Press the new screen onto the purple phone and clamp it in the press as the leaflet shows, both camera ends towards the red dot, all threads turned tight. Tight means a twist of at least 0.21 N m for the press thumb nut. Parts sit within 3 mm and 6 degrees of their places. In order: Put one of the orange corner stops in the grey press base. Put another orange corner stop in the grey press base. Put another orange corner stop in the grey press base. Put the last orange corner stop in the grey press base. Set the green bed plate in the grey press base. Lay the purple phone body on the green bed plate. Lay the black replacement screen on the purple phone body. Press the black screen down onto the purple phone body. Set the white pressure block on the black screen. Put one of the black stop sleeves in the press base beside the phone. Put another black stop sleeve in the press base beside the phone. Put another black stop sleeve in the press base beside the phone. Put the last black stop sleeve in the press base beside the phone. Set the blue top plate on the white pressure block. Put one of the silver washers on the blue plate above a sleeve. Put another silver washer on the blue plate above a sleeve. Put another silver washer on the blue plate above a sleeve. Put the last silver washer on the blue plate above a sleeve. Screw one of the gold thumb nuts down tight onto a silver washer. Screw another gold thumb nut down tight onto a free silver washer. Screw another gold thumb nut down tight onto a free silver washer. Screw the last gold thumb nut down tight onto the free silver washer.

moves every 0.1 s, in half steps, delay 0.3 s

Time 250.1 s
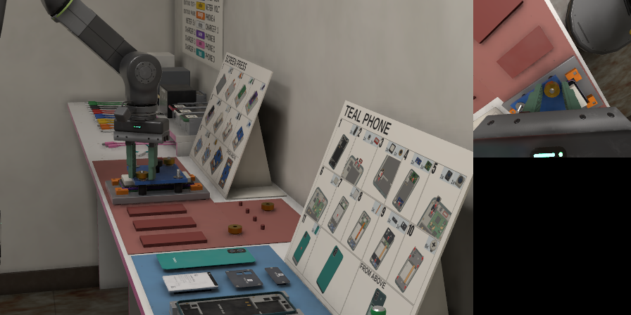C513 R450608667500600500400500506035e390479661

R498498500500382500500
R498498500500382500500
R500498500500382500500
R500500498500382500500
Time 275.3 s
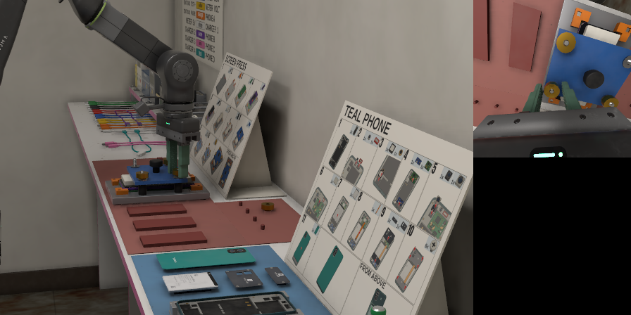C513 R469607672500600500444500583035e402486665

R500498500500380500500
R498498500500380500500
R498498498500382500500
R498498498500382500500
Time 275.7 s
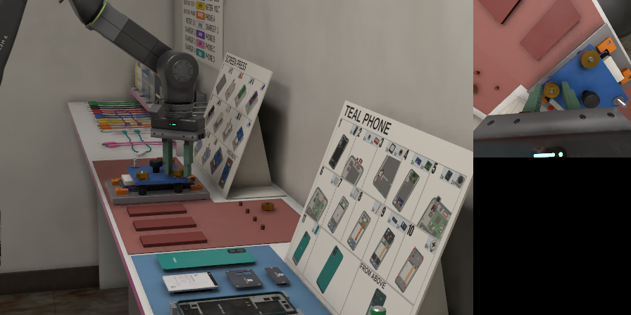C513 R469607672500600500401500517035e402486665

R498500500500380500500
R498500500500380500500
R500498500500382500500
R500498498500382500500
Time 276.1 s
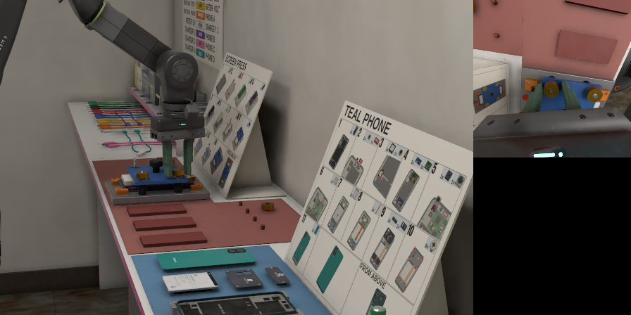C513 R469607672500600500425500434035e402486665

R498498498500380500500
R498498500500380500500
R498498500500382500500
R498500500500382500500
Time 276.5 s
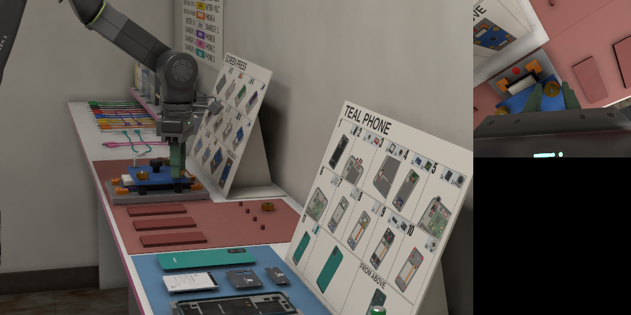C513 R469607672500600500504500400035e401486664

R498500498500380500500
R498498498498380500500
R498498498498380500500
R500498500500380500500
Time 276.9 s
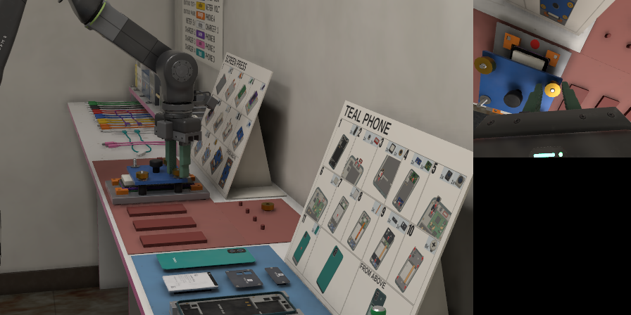C513 R469607672500600500580500441035e402486664

R500498500500382500500
R498498500500382500500
R498500500500380500500
R498500500500380500500
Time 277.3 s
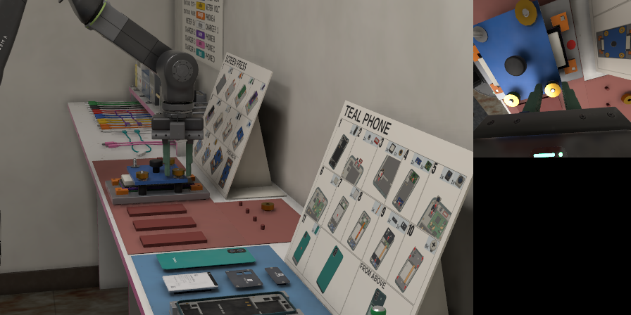C513 R469607672500600500597500525035e402486665

R500498498500382500500
R498498498500382500500
R498498500500388500465
R498498500500430500500
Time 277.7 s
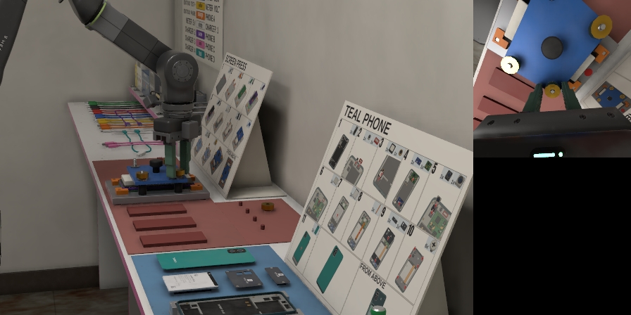C513 R469607672500600500541500591035e402486665

R500498500500476500500
R500500498502496500500
hold
hold
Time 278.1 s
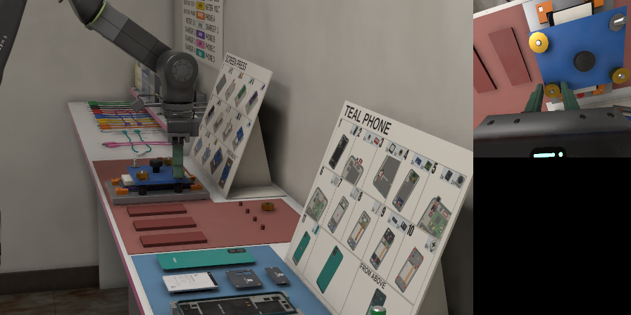C513 R469607672500600500489500599027e402486665

R500500500500550500500
R500500500500600500500
R500500498500620500500
R500500498500622500500
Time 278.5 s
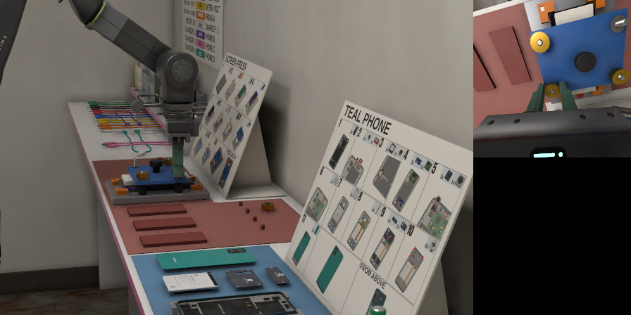C513 R469607672500600500502500600027e402486665

R500500498500622500500
R498500498500620500500
R497500496500620500500
R497500496500622500500
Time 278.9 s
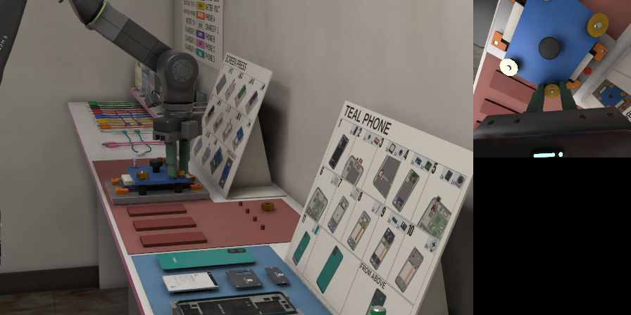C513 R469607672500600500579500561027e402486665

R497500496500622500500
R497500496500622500500
R495500497500622500500
R495500497500622500500
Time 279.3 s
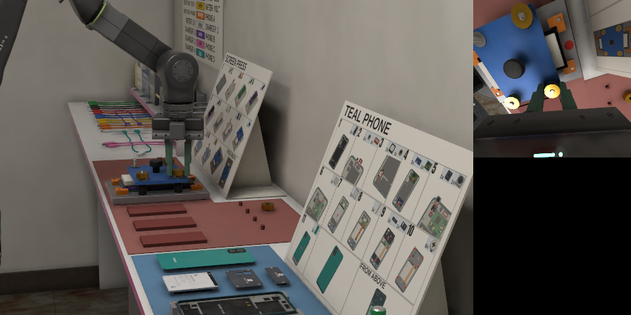C513 R470607673500600500597500477027e402486665

R495500497500622500500
R493500497500622502500
R493500497500620502500
R493500497500620502500
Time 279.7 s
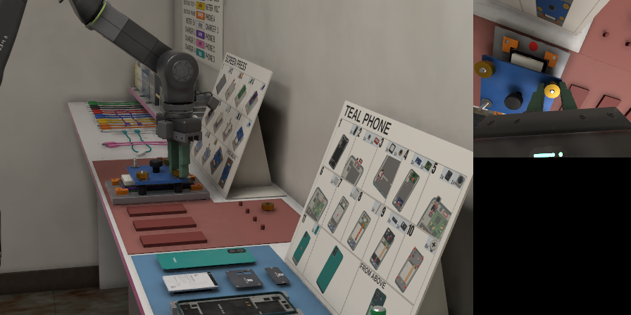C513 R470607672501600500543500410027e402486664

R494500499500622502500
R494500499500622502500
R494500499500622502500
R494500499500622502500
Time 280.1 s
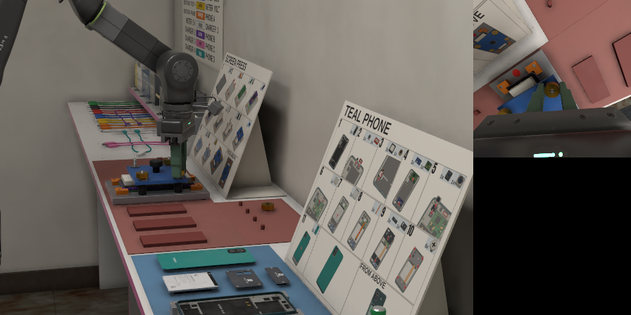C513 R470607672501600500457500410027e402486664

R496500501500622500500
R496500501500622500500
R496500501502620500500
R496500501502620500500
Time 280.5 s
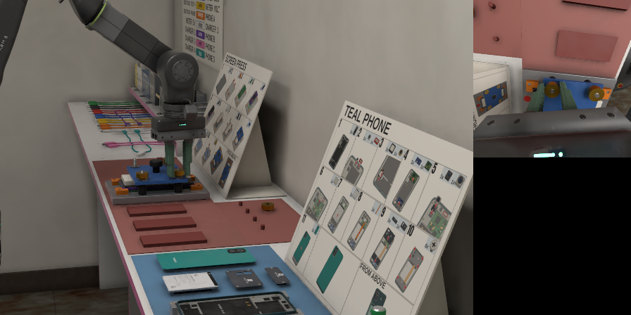C513 R470607672500600499402500478027e402486665

R496500501500622500500
R498500500500612500510
R498500500500570500509
R498500500500526500500
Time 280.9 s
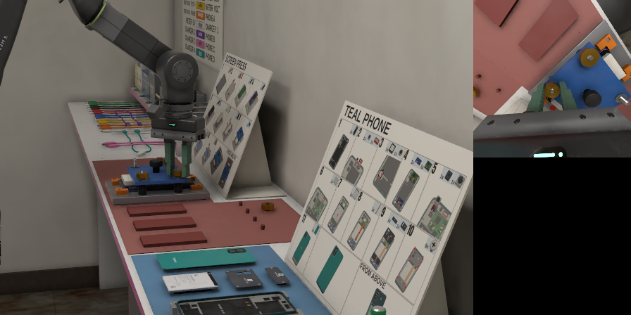C513 R469607672500600500422500563027e402486665

hold
hold
hold
hold
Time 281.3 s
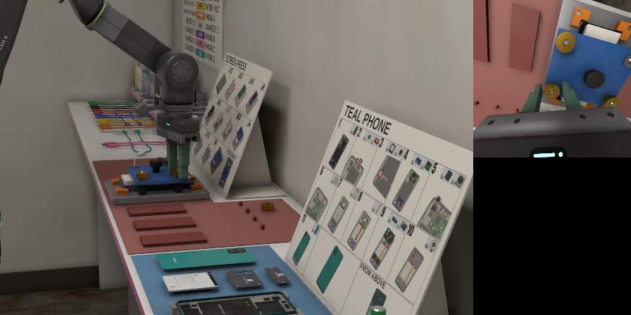C513 R469608672500600500445500584036e402486665

hold
R498498500500450500500
R498498500500400500500
R498498498500382500500
R500498498500382500500
R500498500500380500500
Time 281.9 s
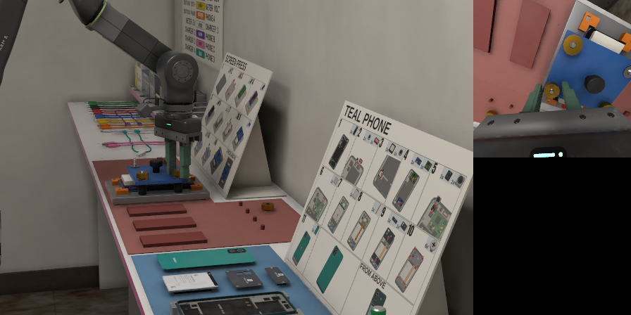C513 R469608672500600500419500559036e402486665

R498500500500380500500
R498500500500380500500
R498498498500380500500
R498498498500380500500
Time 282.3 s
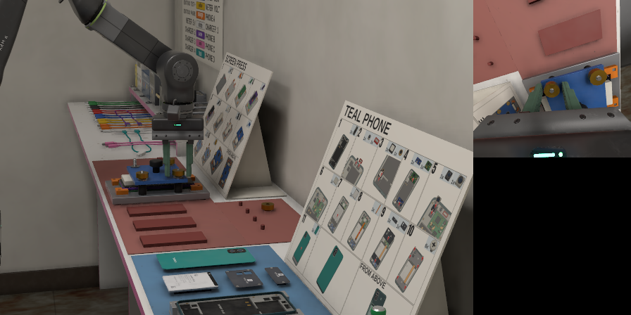C513 R469608672500600500404500474036e402486665

R498498498500382500500
R498498500500382500500
R498498500500380500500
R500500500500380500500
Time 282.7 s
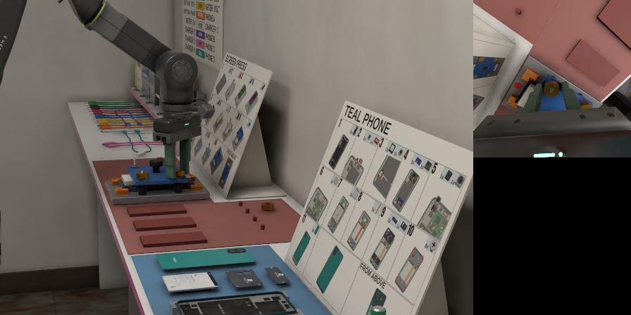C513 R469608672501600500460500408036e402486665

R500500498498380500500
R498498498498380500500
R498498500500380500500
R498498500500380500500
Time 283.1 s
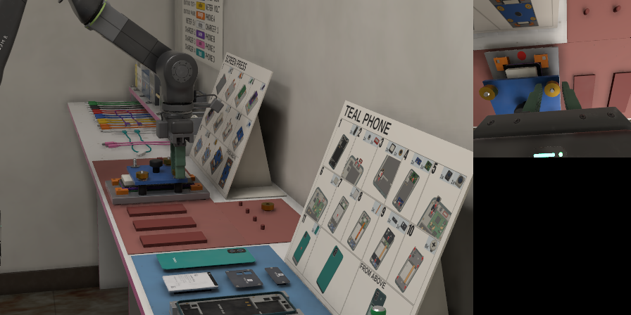C513 R470608672500600500547500412036e402486665

R498500500500382500500
R498498500500382500500
R500498498500380500500
R500498498500380500500
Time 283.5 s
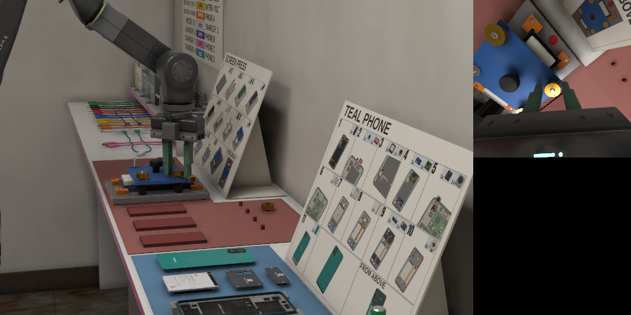C513 R469608672500600500598500481036e402486665

R498500500500380500500
R498500500500380500500
R498498500500380500500
R500498498500380500500
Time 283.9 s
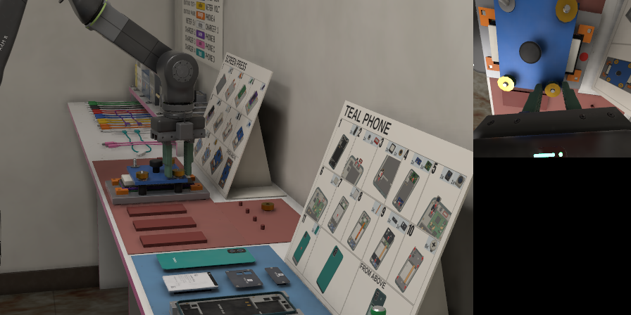C513 R469608672500600500576500565036e402486665

R500498498500390500465
R498500500500432500500
R498498500502474500500
hold
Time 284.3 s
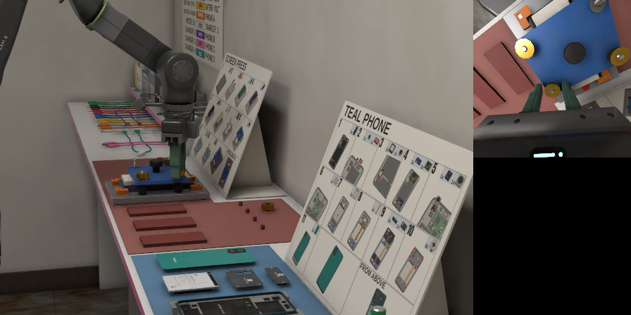C513 R469608672500600500499500600036e402486665

hold
hold
hold
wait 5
R500496498500550498500
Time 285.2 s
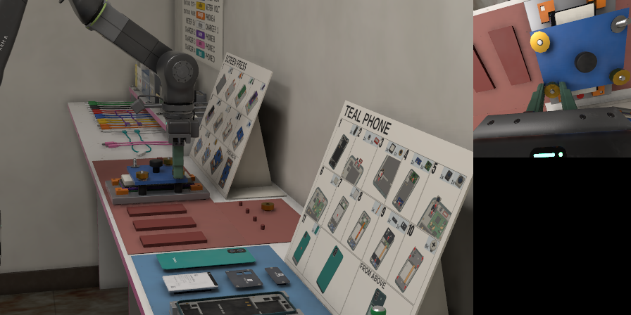C513 R469608672500600500488500599026e402486665

R500496498500600498500
R500496498500618500500
R500496498500620500500
R500496498500620500500
R499496496500620500500
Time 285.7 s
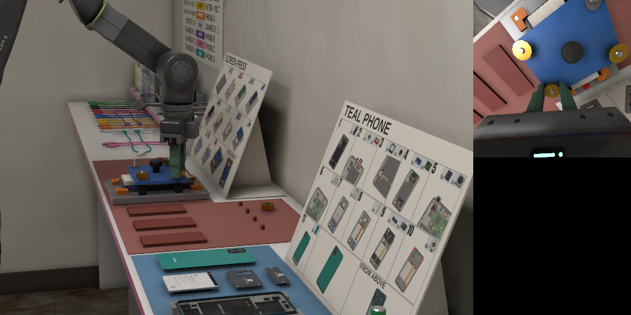C513 R469608672500600500544500590026e402486665

R497496496500622500500
R497496496498622500500
R497496496498620500500
R497496496500620500500
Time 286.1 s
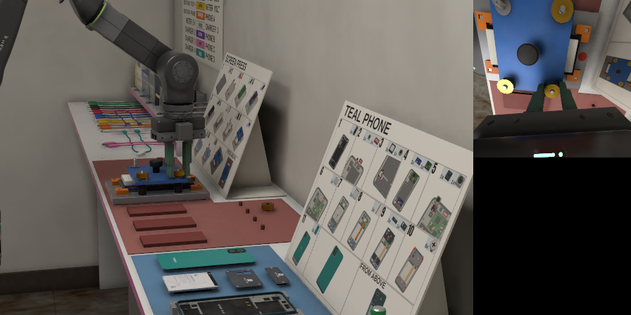C513 R470608672500600501598500522026e402486664

R495496497500620500500
R495496497500620500500
R495496497500622502500
R495496497500622502500
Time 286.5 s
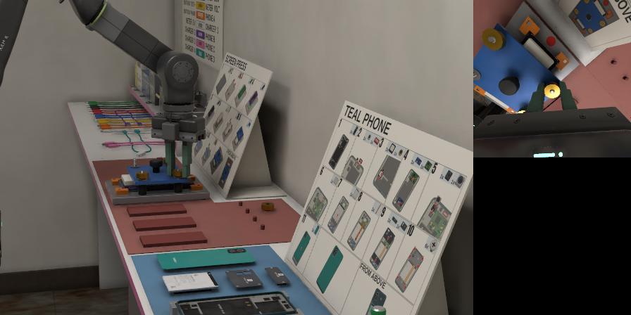C513 R470608672501600500578500438026e402486665

R495496497500620500500
R495496497500620500500
R496496499500620502500
R496496499500620502500
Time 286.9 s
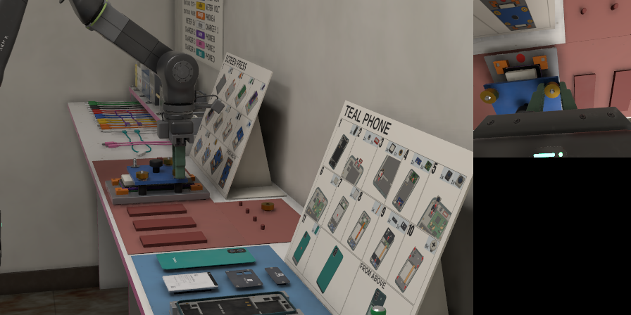C513 R470608672501600500500500400026e402486664

R496496499500622502500
R496496499500620500500
R496496499500620500500
R496496501500620500500
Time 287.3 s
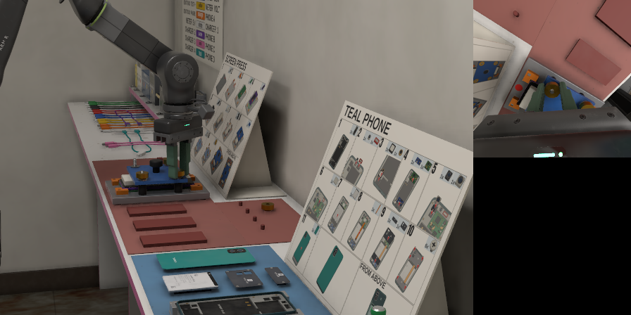C513 R470608672500600500422500438026e402486664

R496496501500620500500
R496496501500620500500
R498496500500620500500
R498496500500610500510
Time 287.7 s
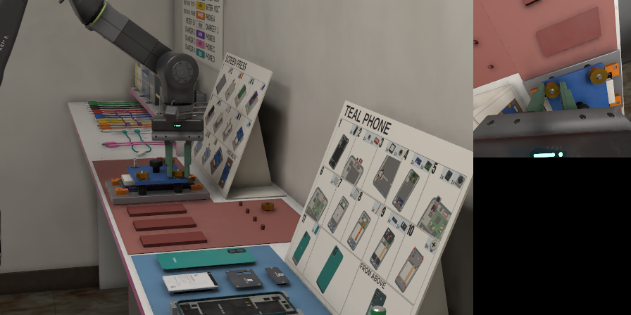C513 R470608672500600500403500523026e402486665

R498496500500570500509
hold
hold
hold
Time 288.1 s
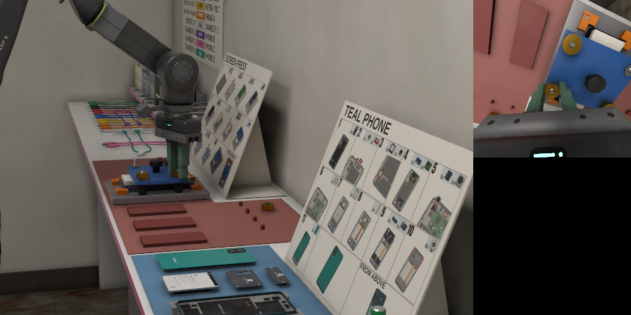C513 R469608672500600500443500582034e402486665

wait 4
R498500498
hold
hold
R498500500
hold
hold
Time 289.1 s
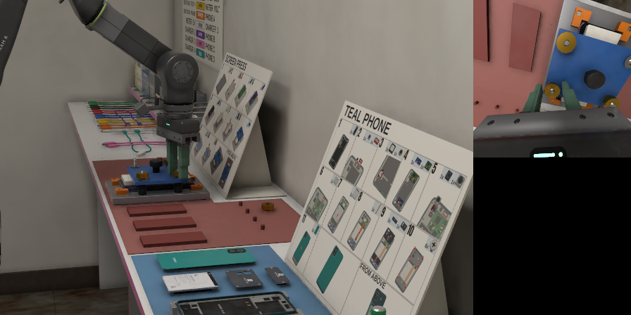C513 R469608672500600500445500583035e402486665

R498498498500452500500
R498498498500404500500
R500498500500384500500
R500498500500382500500
R498498500500382500500
R498498498500384500500
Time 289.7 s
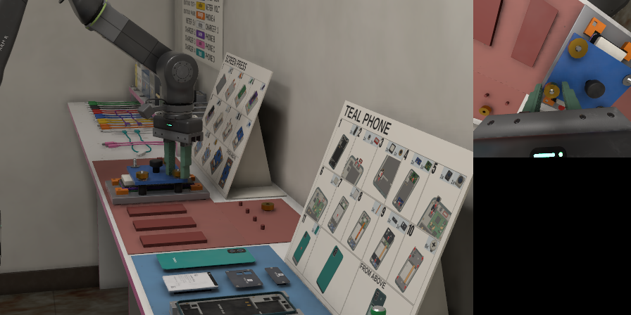C513 R469608672500600499414500550035e402486665

R498500498500384500500
R498500498500382500500
R498498500500382502500
R498498500500384502500
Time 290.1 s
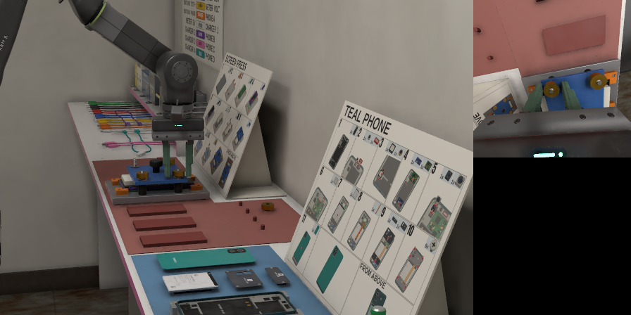C513 R469608672500600499406500465035e402486665

R500500500500384500500
R500498500500382500500
R498498498500382500500
R498498498500382500500
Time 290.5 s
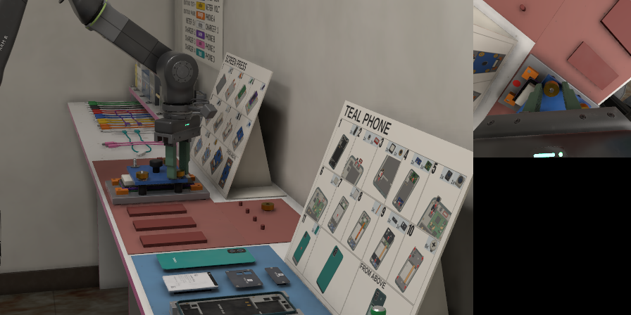C513 R469608672500600500467500406035e402486665

R498498500500382500500
R498498500500384500500
R498500500500384500500
R500500498500390500465
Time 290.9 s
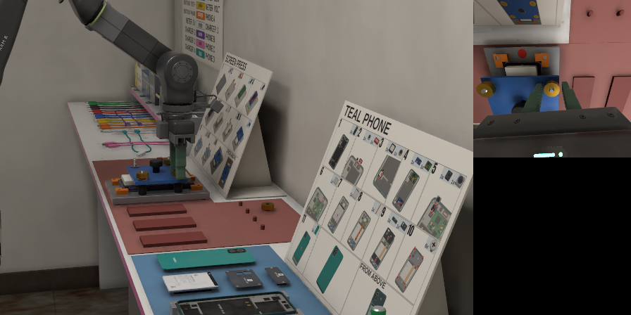C513 R469608672500600500552500414035e402486665

R500498500500430500500
R498498500
hold
R496500499500500500500
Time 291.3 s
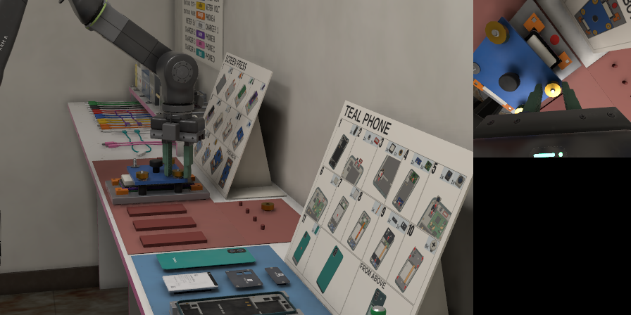C513 R469608672500600500598500479035e402486665

hold
hold
hold
R496500499500550500500
R496500499500600500500
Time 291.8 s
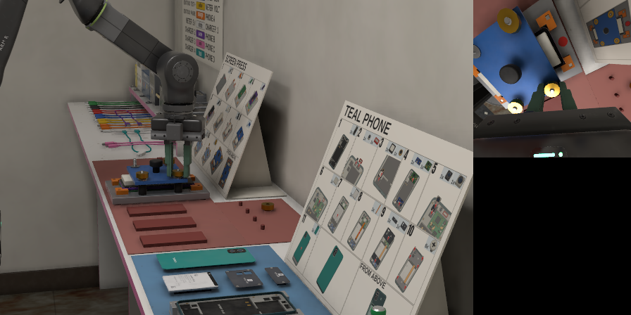C513 R470608672500600500599500483026e402486665

R496500499500618500500
R496500499500620500500
R498500498500622500500
R498500498500622500500
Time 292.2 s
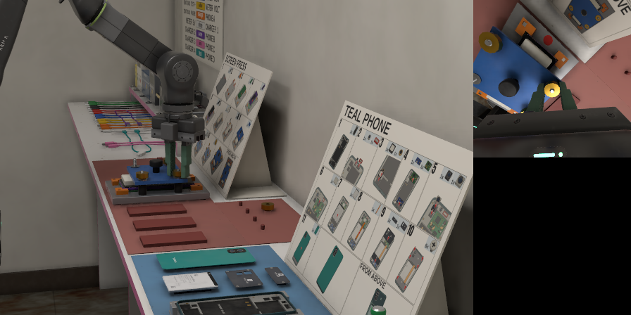C513 R470608672500600500574500433026e402486665

R498500498500620500500
R498498498500614500500
R498498498500590500500
R498498498500562500500
